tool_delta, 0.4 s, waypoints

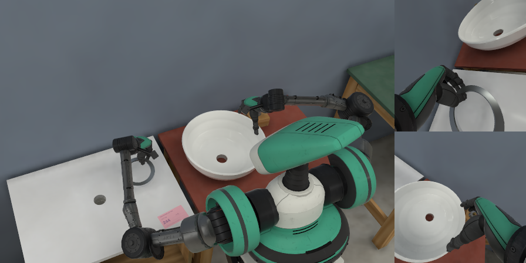R 254 1193 1141, 0 100 0, -42 0 91, 96, tips 15 -12 123, 21 106 124, 4 106 125, -13 107 122, -28 104 102. L -130 1343 1064, 0 100 1, -38 1 -93, 9, tips 15 -32 125, 22 -57 125, 4 -56 125, -12 -50 121, -28 -54 109. Base. Camera 1470, 4 74 67, 100 -5 0

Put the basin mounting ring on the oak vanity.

L440558548500500513491t500482494i499507498m501506497r500502499 B500500500
